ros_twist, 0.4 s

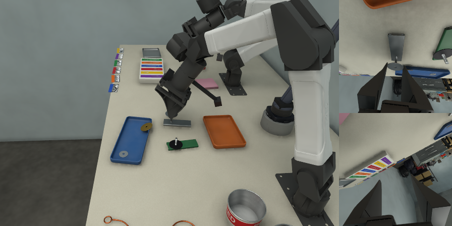R 284 -295 931, 82 3 -57, 15 95 26, 75. L 342 -28 846, 48 -15 -86, 33 94 2, 39. Camera 435 634 1309, -10 -81 -57, -100 9 4

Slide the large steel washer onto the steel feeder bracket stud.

right_twist: {linear: {x: 0.000, y: 0.000, z: 0.000}, angular: {x: 0.00, y: 0.00, z: 0.00}}
right_gripper: {position: 0.075}
left_twist: {linear: {x: -0.001, y: 0.001, z: -0.013}, angular: {x: 0.02, y: 0.02, z: 0.01}}
left_gripper: {position: 0.029}
